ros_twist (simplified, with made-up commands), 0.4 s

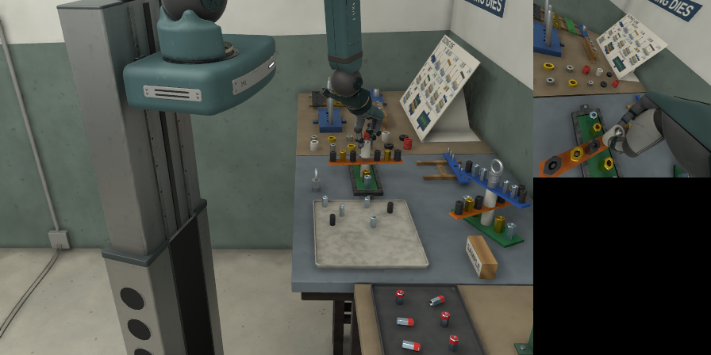R 285 475 115, -9 6 -99, 59 81 0, 10, tips 16 29 124, 15 63 126, 7 44 63. Base. Camera 507 -787 662, -34 82 -46, 93 36 -4

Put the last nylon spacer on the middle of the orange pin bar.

twist: {linear: {x: 0.000, y: -0.001, z: -0.029}, angular: {x: 0.00, y: 0.00, z: 0.00}}
gripper: {position: 0.000}
thumb: {thumb_x: 0.000, thumb_y: 0.000, thumb_z: 0.000}
index: {index_x: 0.000, index_y: 0.000, index_z: 0.000}
middle: {middle_x: 0.000, middle_y: 0.000, middle_z: 0.000}
cmd_vel: {linear: {x: 0.000, y: 0.000}, angular: {z: 0.000}}
